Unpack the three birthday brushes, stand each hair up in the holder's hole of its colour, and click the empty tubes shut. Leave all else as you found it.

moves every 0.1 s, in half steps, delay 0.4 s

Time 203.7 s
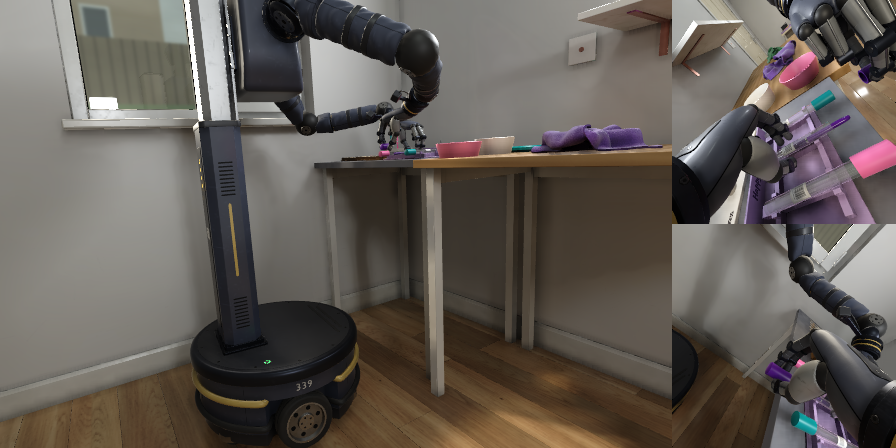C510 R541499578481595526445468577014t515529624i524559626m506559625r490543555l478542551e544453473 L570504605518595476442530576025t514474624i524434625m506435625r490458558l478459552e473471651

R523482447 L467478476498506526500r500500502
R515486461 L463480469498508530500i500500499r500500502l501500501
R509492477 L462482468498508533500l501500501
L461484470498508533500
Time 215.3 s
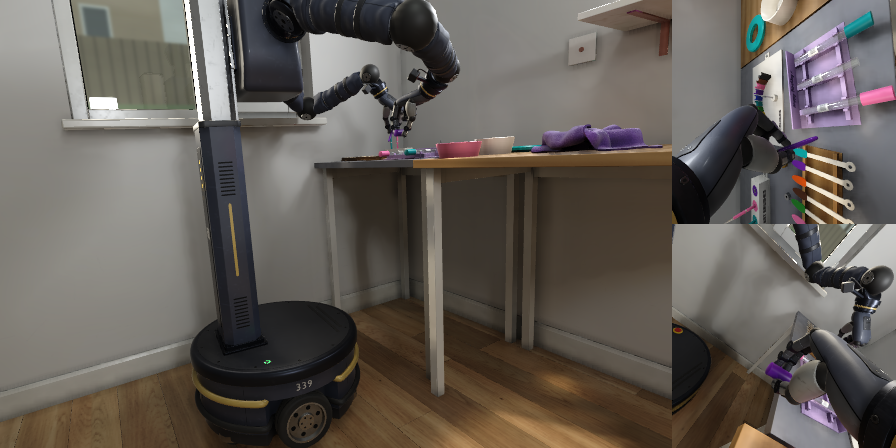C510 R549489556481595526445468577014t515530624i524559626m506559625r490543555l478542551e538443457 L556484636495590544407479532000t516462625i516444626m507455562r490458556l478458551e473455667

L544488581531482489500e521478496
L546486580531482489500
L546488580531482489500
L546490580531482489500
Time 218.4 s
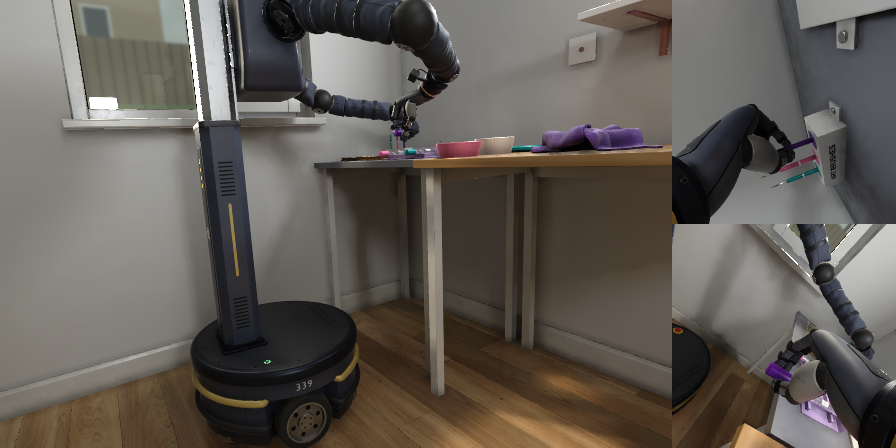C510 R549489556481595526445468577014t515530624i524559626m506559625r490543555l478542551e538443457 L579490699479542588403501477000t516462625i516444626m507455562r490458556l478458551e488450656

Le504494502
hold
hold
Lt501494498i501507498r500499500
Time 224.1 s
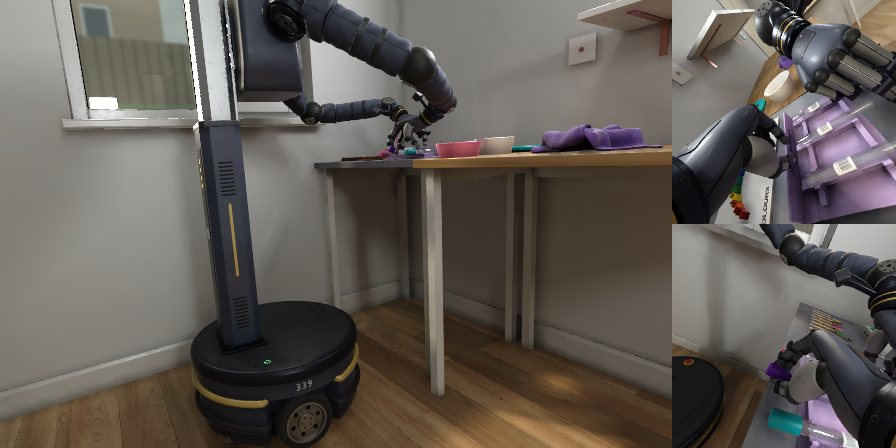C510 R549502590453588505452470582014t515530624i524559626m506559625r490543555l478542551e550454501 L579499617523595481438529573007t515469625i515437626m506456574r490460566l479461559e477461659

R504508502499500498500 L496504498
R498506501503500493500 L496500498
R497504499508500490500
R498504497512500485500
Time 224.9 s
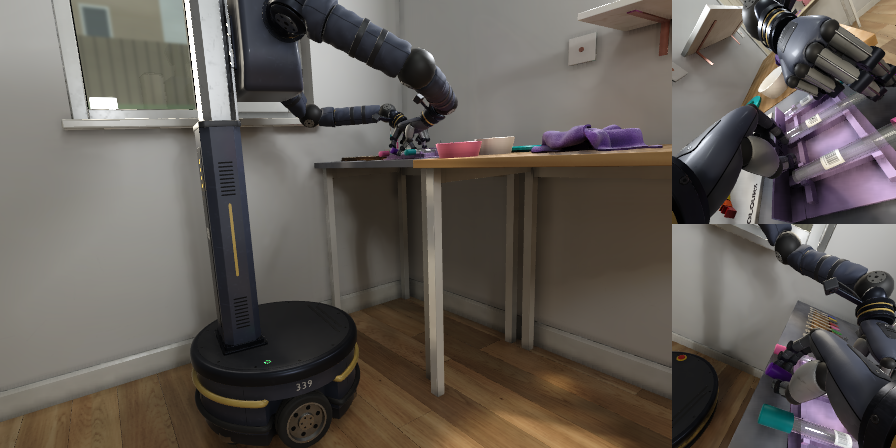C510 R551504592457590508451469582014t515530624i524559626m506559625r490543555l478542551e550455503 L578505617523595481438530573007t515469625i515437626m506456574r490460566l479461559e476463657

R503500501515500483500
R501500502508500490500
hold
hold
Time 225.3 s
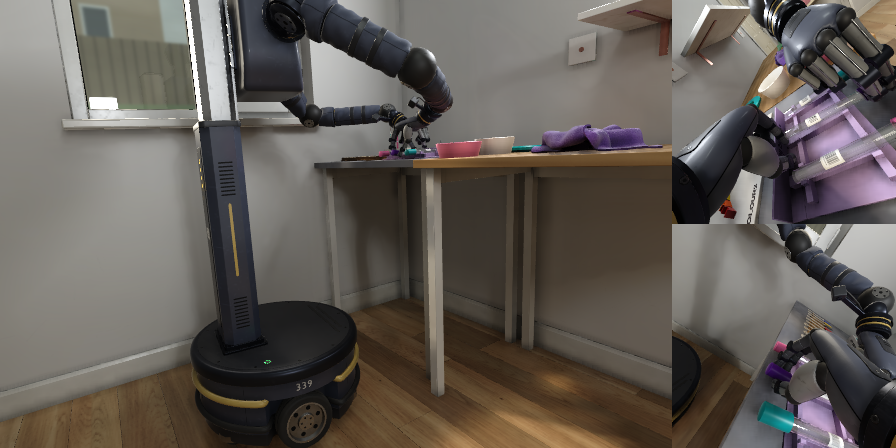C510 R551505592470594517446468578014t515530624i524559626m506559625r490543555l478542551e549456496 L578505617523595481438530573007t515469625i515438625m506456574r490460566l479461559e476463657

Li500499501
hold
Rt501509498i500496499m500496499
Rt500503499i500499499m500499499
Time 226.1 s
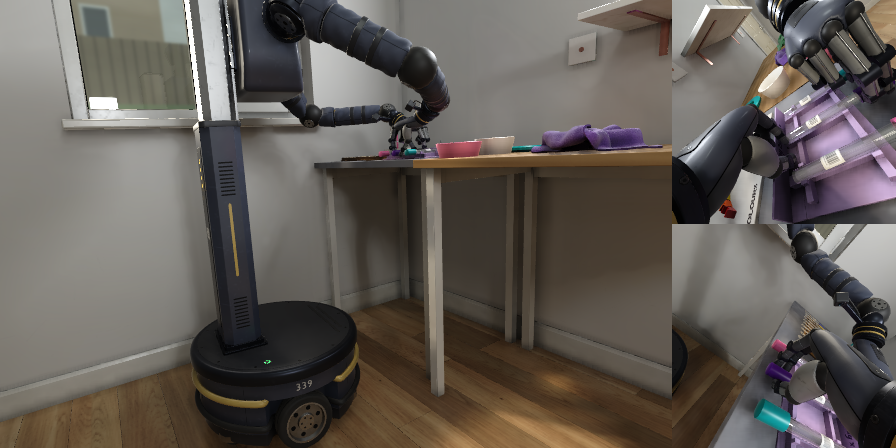C510 R552505593479595525443468576015t515529624i524559626m506560626r490543555l478542551e548456493 L578505617523595481438529573007t515469625i515437626m506456574r490460566l479461559e476463657

Rt500493500i500510500m500510500r500499504l500498504
Rt500496500m500508500l500499503 Li500501499
Rr500498507l501498506
Rr500499503l501500503
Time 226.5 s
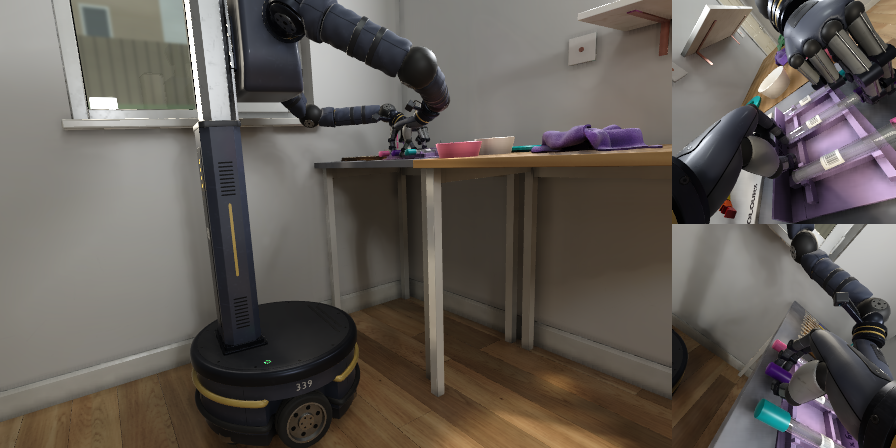C510 R552505593479595525443468576020t515527624i524562626m506562626r490543555l478542551e548456493 L578505617523595481438529573007t515469625i515437626m506456574r490460566l479461559e476463657

R499500498l500500503
R491500494502500499500r500500502l500500502 L500500500500504500500
R481498486503502498500 L500498500500508500500
R474498479505502497500r500500502 L500498500500508500500i500499501
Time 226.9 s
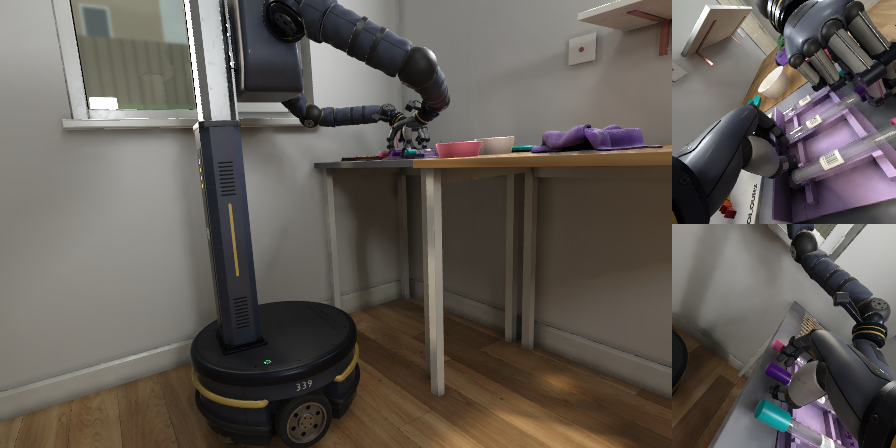C510 R552505593479595525443468576033t515522624i524571626m506571626r490541560l478540554e548456493 L578505617523595481438529573007t515469625i516438625m506456574r490460566l479461559e476463657

R469498475507502496500r500500502l501500501 L501500502500508500500
R467498479508504495500r500500502 L501500502500508500500
R471496488513504494500l501500501 L501500502500508500500
R477494501518506491500e482504466 L501500502500508500500
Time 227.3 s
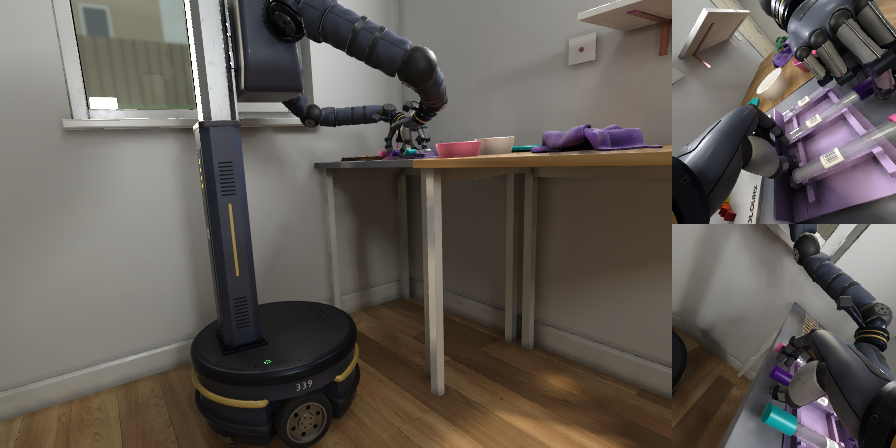C510 R550504591481594526443467576034t515522624i524571626m506571626r490541563l478540558e547457490 L578505617522595480441530575007t515469625i516438625m506456574r490460566l479461559e477463657

R482494512523508487500e481508472 L501500502500508500500
R485494514523508487500 L500500500500508500500
R490496514518506491500 L500500500500508500500
R502496513508504495500
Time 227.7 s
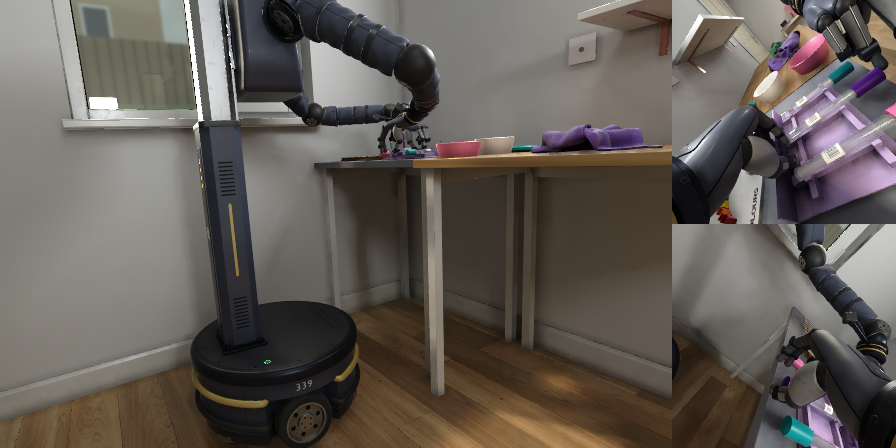C510 R544504587485593533444465575034t515522624i524571626m506571626r490541565l479540559e544458481 L578505617521595479445529578007t515469625i516437626m506456574r490460566l479461559e479462656

R516498513 L499502498
R525498517 L493504493
R531496518 L485506488
R535494517 L482510483e487504509
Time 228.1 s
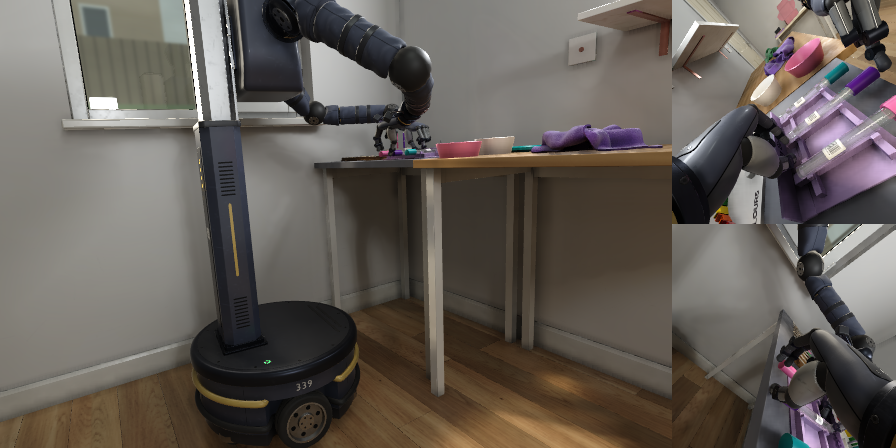C510 R541502591495588548445458572034t515522624i524571626m506571626r490541566l479539559e540460477 L578505617520595478450530581007t515469625i516437626m506456574r490460566l479461559e481461655

R535494517t489499500 L481512482i501502499
R532496515t482497501 L482512480i501503499
R528498510t476497501 L481514479i501504499
Rt472496501 Li501505499
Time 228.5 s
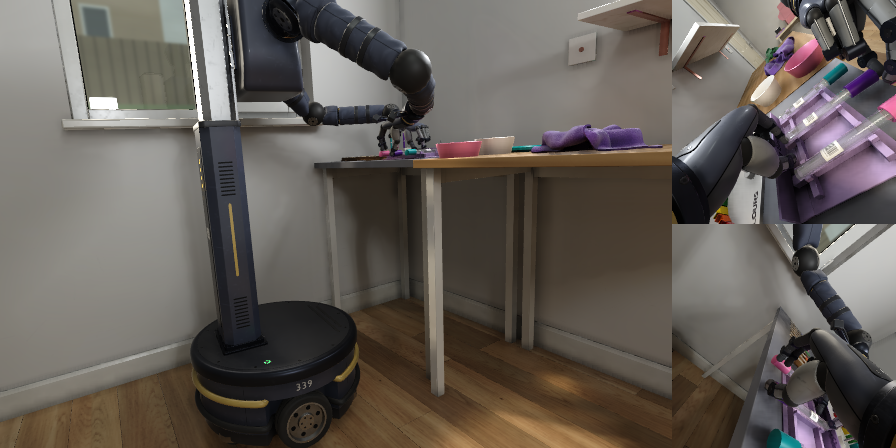C510 R545502593495588547445458572032t524524624i524571626m506571626r490541566l479539559e541461480 L578505617521595478449530581008t515469625i515436626m506456574r490460566l479461559e480462655

R523498509t469495501 L484512479
Rt466494500 Li501506499
Rt463494500
R519498507t461494499 L485512481i501507498
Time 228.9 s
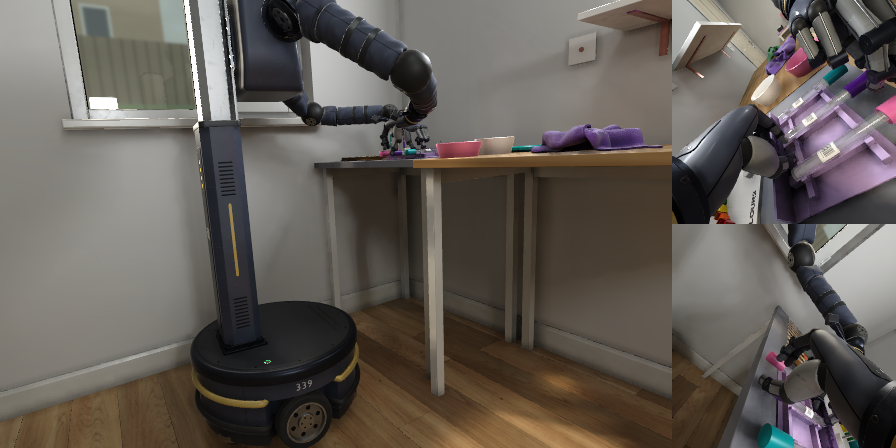C510 R548501595494588546446458573030t536526623i524571626m506571626r490541566l479539559e542460482 L577505616522595478448530580008t515469625i515435626m506456574r490460566l479461559e478462656

R504500499t461494499 L492508488
R490504492t461494498 L498504494i502507498
R485504488t466494497 L499502496501500502500
R485500488504498495500t470496496 L498504497501492502500i501505499
R478498485e495494477 L499504498501484502500
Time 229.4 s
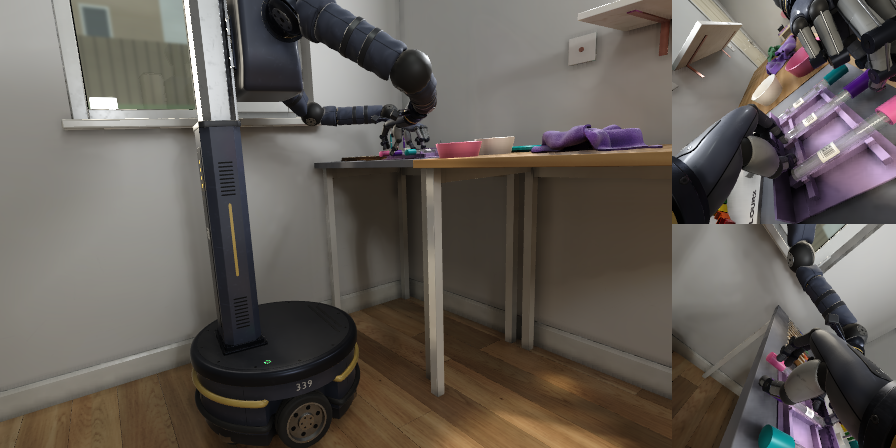C510 R547501595494588546446458573032t533524624i524571626m506571626r490541566l479539559e542460482 L577505616522595478447530580008t515469625i515436626m506456574r490460566l479461559e479462656

R472498483t483501497e495492474 L502500499500480500500i501502500
R477496484t491502498 L503496501500484500500i500501500
R485490488t497503499 L502490503500488500500i500499500
R495474496t515503503 L502476503i499497501
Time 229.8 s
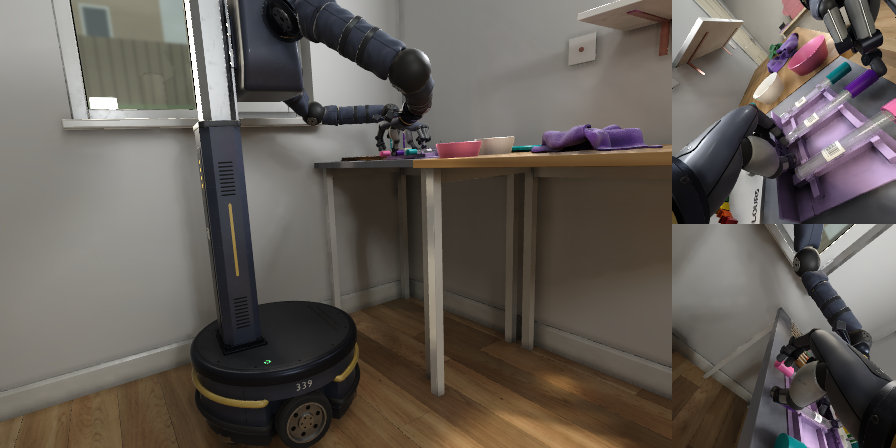C510 R543502592495588547446458573038t510518624i524571626m506571626r490541566l479539559e540461478 L578505617521595479445530578006t515469625i516440625m506456574r490460566l479461559e479461656

R500458500t520503503 L500462500i499496501
R502452496t518502503 L497454499
R502452489 L493454497
R505456475 L488458493
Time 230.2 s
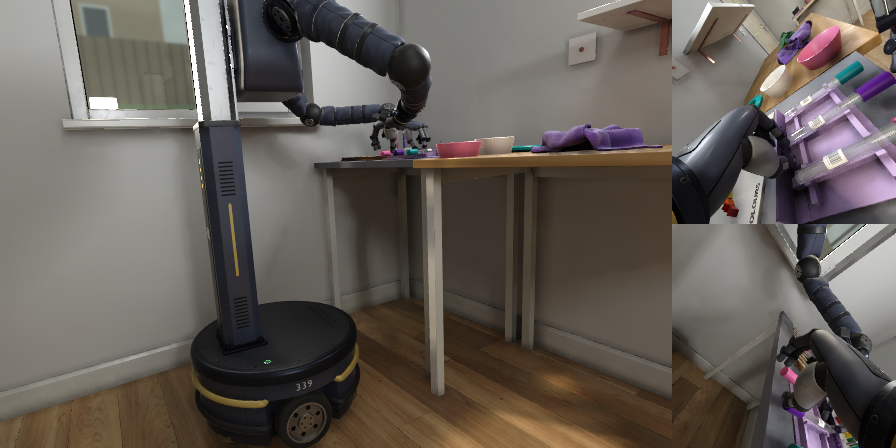C510 R538501588496588548445458572036t494519621i524571626m506571626r490541566l479539559e539459473 L579504617523595481436529571005t515469625i516442624m506456574r490460566l479461559e477462658

R504460462 L483460489
R504462455t501500500 L480462487
R505462453 L478462488
R505462453e491464458 L479462490
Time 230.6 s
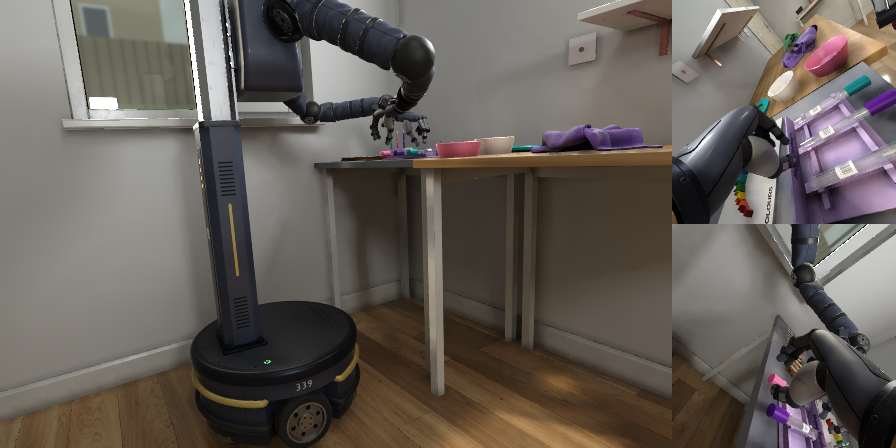C510 R538493588496588548445458572034t513522625i524571626m506571626r490541566l479539559e541455471 L578497617524595482435530570006t515469625i515439625m506456574r490460566l479461559e476459661

R505462453 L480462487e493482519
R504462455 L480462487
R505464456 L479462490
R505470463 L482468490
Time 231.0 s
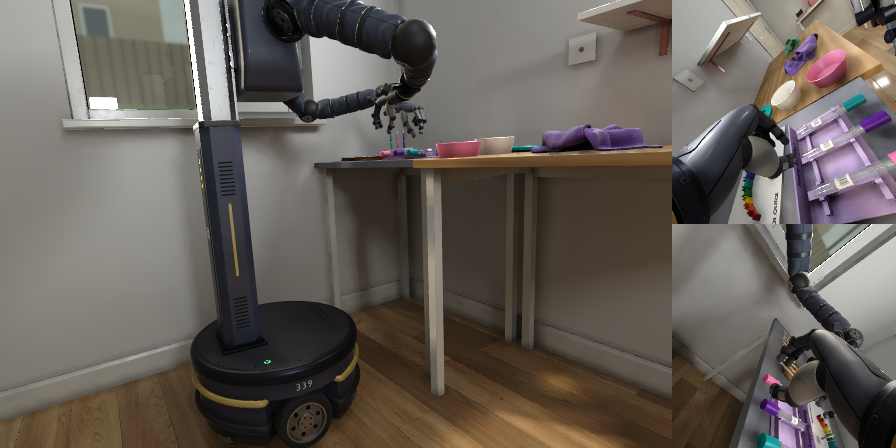C510 R540483579496587548445458572034t515522625i524571626m506571626r490541566l479539559e539449463 L574487615524595482436529571007t515469625i515438625m506456574r490460566l479461559e474457665

R503476472 L487476492
R502488484 L494488494
L497496499
R500500500
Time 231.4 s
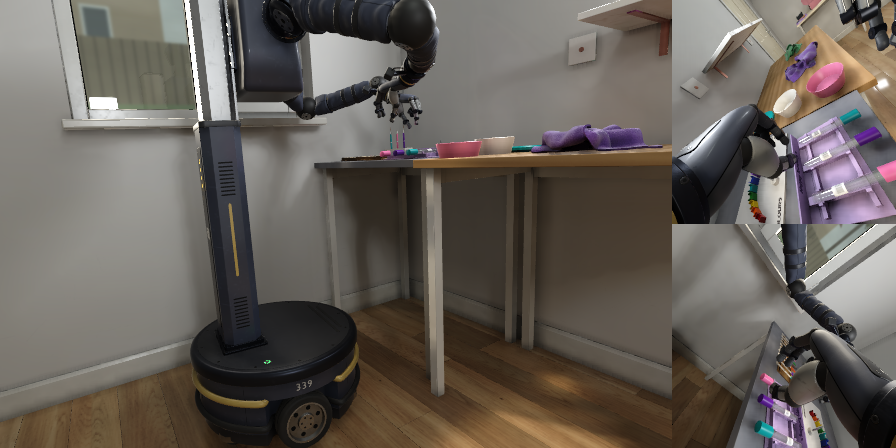C510 R541476570496587548445458572034t515522625i524571626m506571626r490541566l479539559e536442454 L570480613524595482436530570007t515469625i515438625m506456574r490460566l479461559e472454668

hold
hold
hold
hold
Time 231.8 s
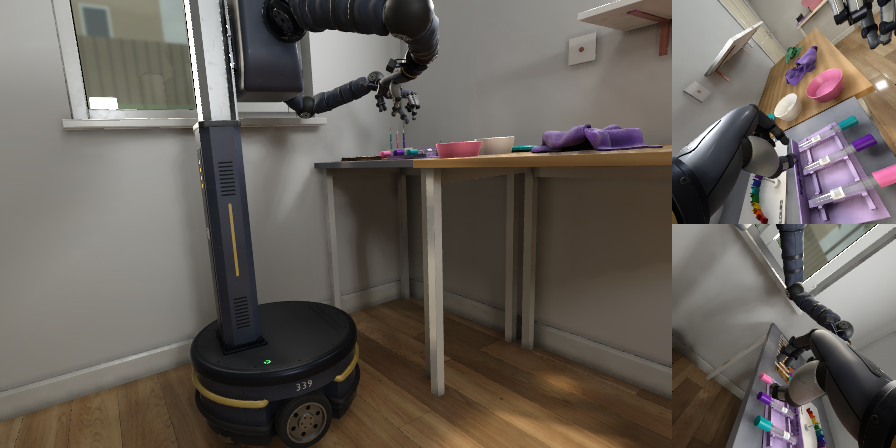C510 R541472565496587548445458572034t515522625i524571626m506571626r490541566l479539559e535439451 L568475611524595482436530571007t515469625i515438625m506456574r490460566l479461559e472453669

hold
hold
hold
hold
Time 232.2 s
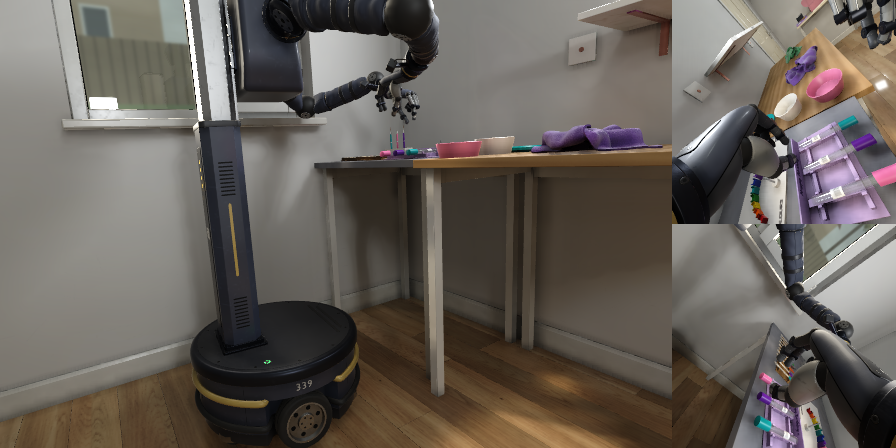C510 R541472565496588548445458572034t515522625i524571626m506571626r490541566l479539559e535439451 L568476611524595482436530571007t515469625i515438625m506456574r490460566l479461559e472453669

hold
hold
hold
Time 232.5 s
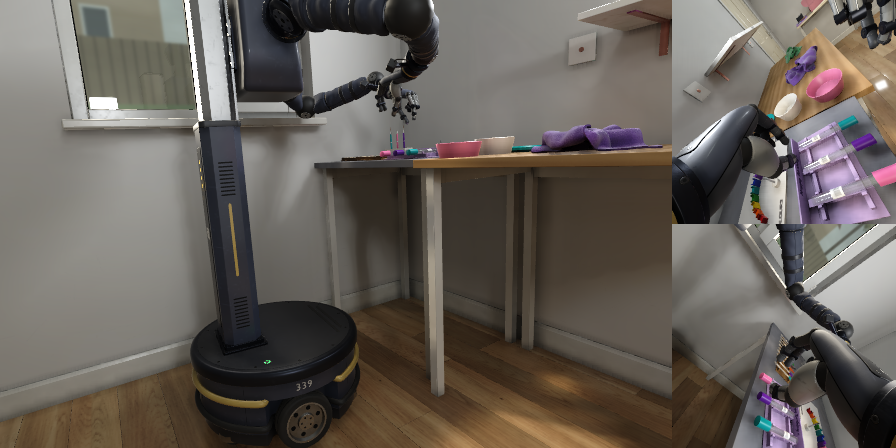C510 R541472565496588548445458572034t515522625i524571626m506571626r490541566l479539559e535439451 L568476611524595482436530571007t515469625i515438625m506456574r490460566l479461559e472453669

L500500500
done
